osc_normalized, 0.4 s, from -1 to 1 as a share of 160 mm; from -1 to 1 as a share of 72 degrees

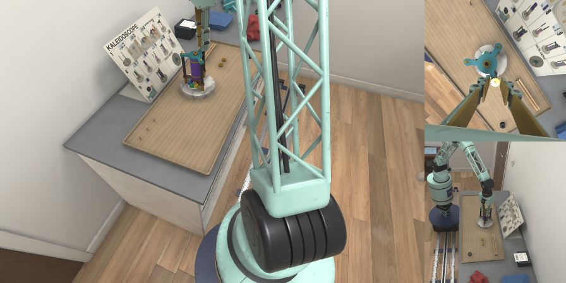R 775 -344 222, 0 1 -100, 97 -23 0, 33. Base. Camera 37 166 718, 46 -35 -82, -61 -79 0

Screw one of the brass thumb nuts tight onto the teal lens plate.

[0.001, 0.001, 0.002, 0.000, 0.000, 0.005, 0.80, 0.000, 0.000, 0.000]
